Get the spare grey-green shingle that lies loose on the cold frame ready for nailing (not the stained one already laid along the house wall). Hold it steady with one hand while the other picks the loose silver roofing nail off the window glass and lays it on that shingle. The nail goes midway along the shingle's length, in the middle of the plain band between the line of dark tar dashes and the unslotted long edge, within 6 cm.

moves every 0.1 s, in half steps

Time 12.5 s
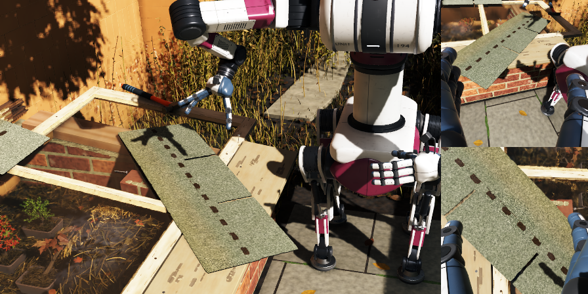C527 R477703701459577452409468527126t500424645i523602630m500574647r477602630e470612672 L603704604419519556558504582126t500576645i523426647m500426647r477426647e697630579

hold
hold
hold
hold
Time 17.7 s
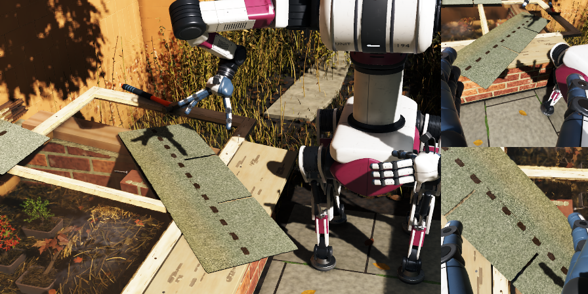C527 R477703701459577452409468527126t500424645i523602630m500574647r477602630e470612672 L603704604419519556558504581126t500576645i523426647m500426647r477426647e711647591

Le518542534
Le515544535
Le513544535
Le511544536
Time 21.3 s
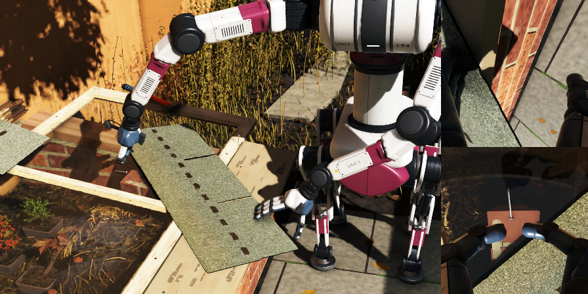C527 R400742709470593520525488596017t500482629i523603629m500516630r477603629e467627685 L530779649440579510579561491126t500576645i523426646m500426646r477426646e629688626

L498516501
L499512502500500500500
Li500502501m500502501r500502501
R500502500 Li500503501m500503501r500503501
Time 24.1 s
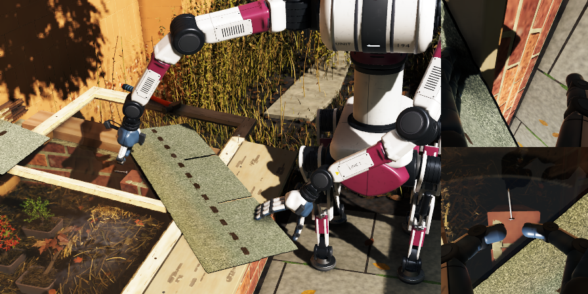C527 R400742709470593519525488596017t500482629i523603629m500516630r477603629e467627685 L529780649437577511577564492126t500576645i523426647m500426647r477426647e629689627

Li500505501
hold
hold
hold
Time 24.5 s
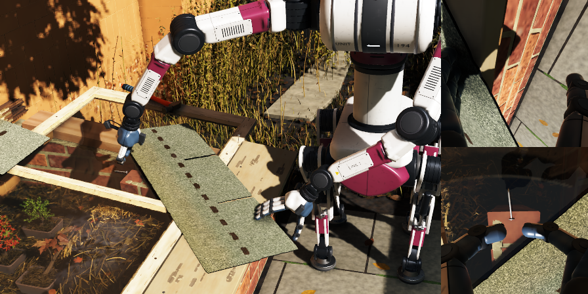C527 R400742709470593519525488596017t500482629i523603629m500516630r477603629e467627685 L529780649437577510577564492126t500576645i523426646m500426647r477426647e629689627

Li500505502
hold
hold
hold
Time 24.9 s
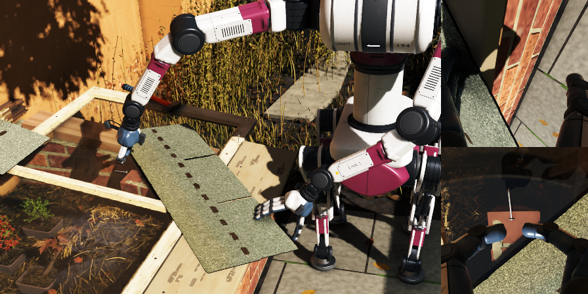C527 R400742709470593519525488596017t500482629i523603629m500516630r477603629e467627685 L529780649437577510577564492126t500576645i523426646m500426647r477426647e629689627

Lm500505501
hold
hold
Lm500505502
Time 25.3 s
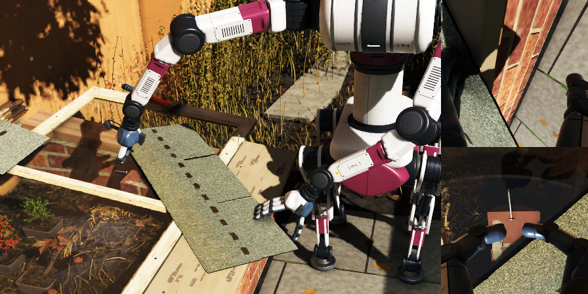C527 R400742709470593519525488596017t500482629i523603629m500516630r477603629e467627685 L529780649437577510577564492126t500576645i523426646m500426646r477426647e629689627

hold
R498508501
R493526502500502500500 Li500505503
R489542503
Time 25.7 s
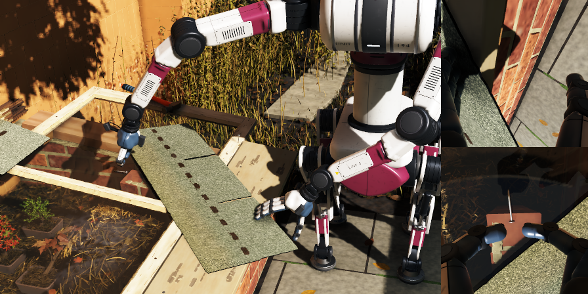C527 R399745710470593520526488596017t500482629i523603629m500516630r477603629e467630686 L529780649437577510577563492126t500576645i523426647m500426646r477426646e629689627

R489552503
R491550504498502501500
R493540502 Lm500505503
R496528501
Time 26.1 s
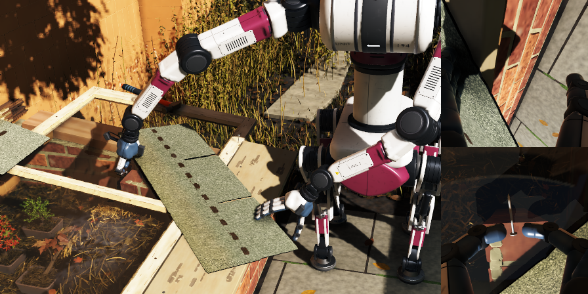C527 R397754710470593519527489596017t500482629i523603629m500516630r477603629e470643688 L529780649437577511577564492126t500576645i523426647m500426647r477426647e629689627

R498520499 Li500506502
R498516501 Lm500506502
Li500506501
Rr500499501 Li500505501
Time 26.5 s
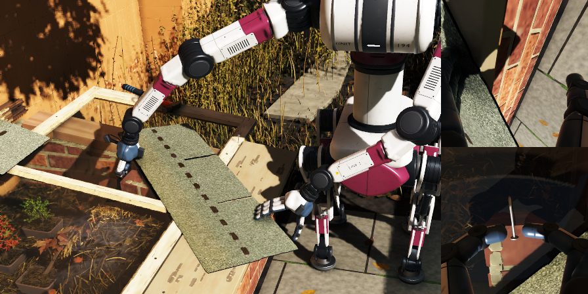C527 R397756710470593519527489596016t500483628i523603629m500516630r477604628e472648689 L529780649437577511577564492126t500576645i523426647m500426647r477426647e629689627

Rt500504501m500496501
hold
Rm500495500
Rt500503501m500494500
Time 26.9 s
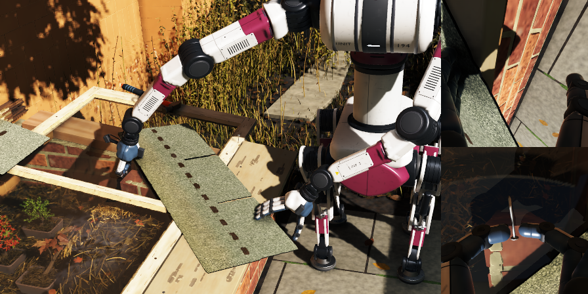C527 R397756710470593519527489596008t500486628i523603629m500512631r477604628e472648689 L529780649437577510577564492126t500576645i523426646m500426647r477426647e629689627

Rm500495500
Rt500503501m500495500
Rt500503501m500495500 Li500505502
Rt500503501 Lm500505501
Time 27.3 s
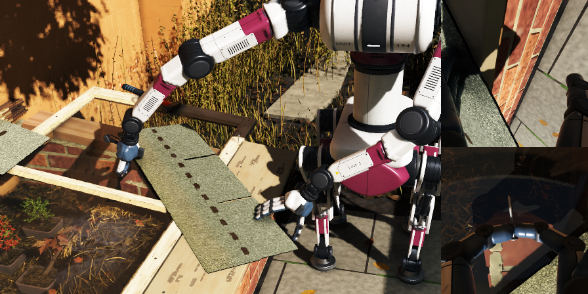C527 R397756710470593519527489596000t500490628i523603629m500506631r477604628e472648689 L529780649437577510577564492126t500576645i523426646m500426647r477426647e629689627

Rt500503501
Rt500500499i500499501m500496497r500498502
Rt500501498i500495504m500494496r500494505
Rt500502498i500494505m500493496 Lm500505502
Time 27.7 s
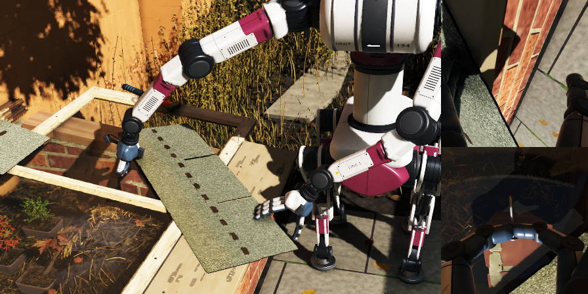C527 R397756711470593519527489596000t500490628i523600631m500505630r477603629e472648689 L529780649437577510577563492126t500576645i523426646m500426646r477426646e629689627

R501504498i500494505m500495498r500494505
R501496498t500504499i500494504m500494498r500494505
R501490496t500504498i500494505m500494496r500494505
R501484498t500505498i500493504m500493496r500494505 Lm500505503
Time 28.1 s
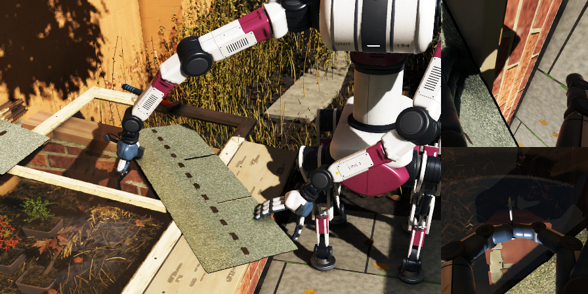C527 R397754710470593519527489596000t500490628i523593637m500504630r477599632e471646688 L529780649437577510577563492126t500576645i523426646m500426646r477426646e629689627

R502478499i500494504r500494505
R504472501t500503498i500495503m500495497r500494505 Li500505503
R509468496i500493504r500493505 Lm500506502
R519468491r500493504
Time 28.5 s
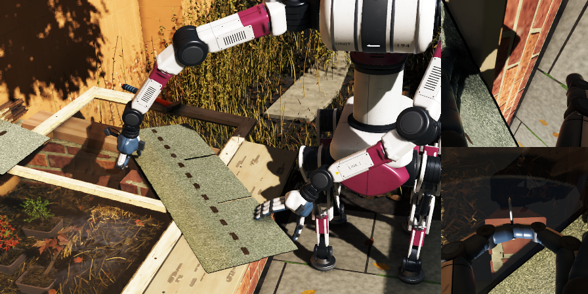C527 R398748710469593519527490596000t500491628i523585642m500503630r477591638e469637687 L529780649437577510577564492126t500576645i523426647m500426647r477426647e629689627

R523472490i500495503m500496498r500494504
R516486494i500498501r500494503
R504498499i500501500
Ri500501499 Li500506501
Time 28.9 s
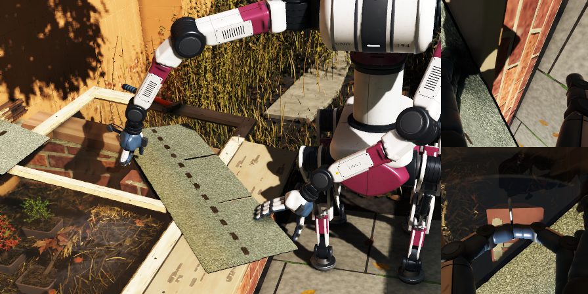C527 R401745709470593519527489596000t500491628i523583643m500503630r477584642e467629685 L529780649437577511577564492126t500576645i523426647m500426647r477426647e629689627

hold
hold
Lr500505503
hold
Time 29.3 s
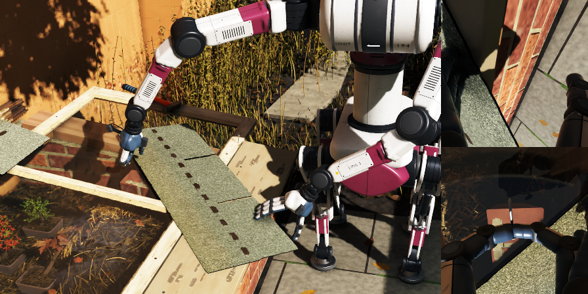C527 R401745709470593519527489596000t500491628i523583642m500503630r477584642e467630685 L529780649437577510577564492126t500576645i523426646m500426647r477426647e629689627

hold
hold
Li500505502r500506502
hold
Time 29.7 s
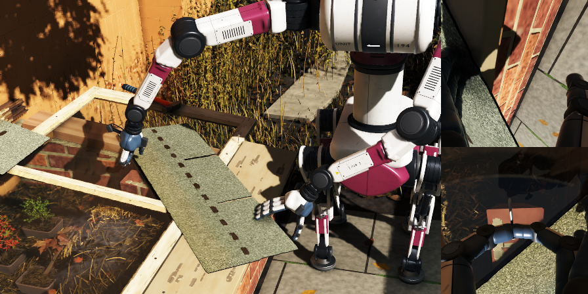C527 R401745709470593519527489596000t500491628i523583642m500503630r477584642e467630685 L529780649437577510577564492126t500576645i523426646m500426647r477426647e629689627

Lr500506501
hold
hold
hold
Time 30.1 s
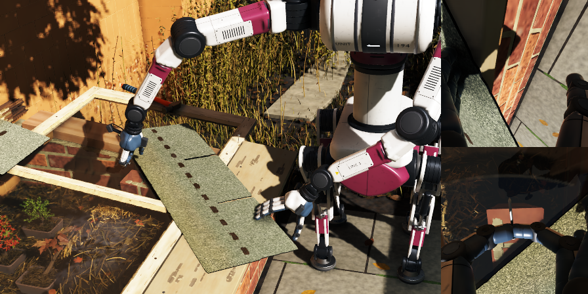C527 R401745709470593519527489596000t500491628i523583642m500503630r477584642e467630685 L529780649437577510577564492126t500576645i523426646m500426647r477426646e629689627

Lm500505501
hold
hold
hold
Li500505503
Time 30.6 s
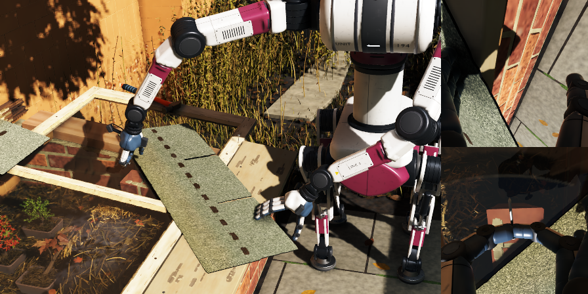C527 R401745709470593519527489596000t500491628i523583642m500503630r477584642e467630685 L529780649437577511577563492126t500576645i523426646m500426646r477426646e629689627

Lm500505503
hold
Rt500503498m500497499 Li500506502r500506503
Lm500506502
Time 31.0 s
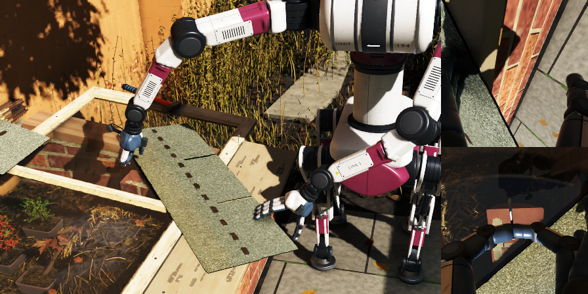C527 R401745709470593519527489596000t500491628i523583642m500503630r477584642e467630685 L529780649437577511577563492126t500576645i523426647m500426647r477426646e629689627

hold
hold
hold
hold
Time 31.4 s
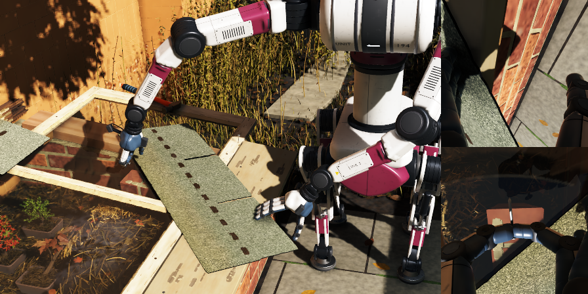C527 R401745709470593519527489596000t500491628i523583642m500503630r477584642e467630685 L529780649437577511577564492126t500576645i523426647m500426647r477426647e629689627

Lr500506502
hold
hold
hold
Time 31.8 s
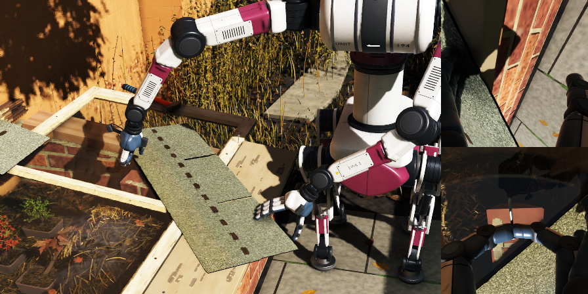C527 R401745709470593519527489596000t500491628i523583642m500503630r477584642e467630685 L529780649437577511577564492126t500576645i523426647m500426647r477426647e629689627

Li500506501
hold
hold
hold
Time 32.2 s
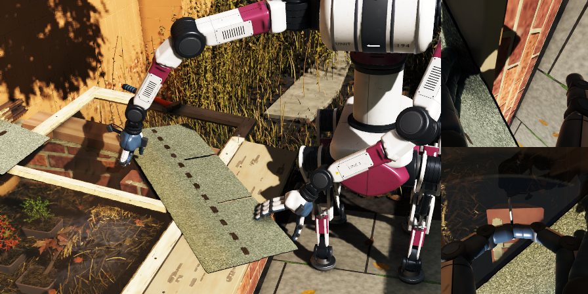C527 R401745709470593519527489596000t500491628i523583642m500503630r477584642e467630685 L529780649437577510577564492126t500576645i523426646m500426647r477426647e629689627

Li500505502
hold
hold
Li500505503
hold
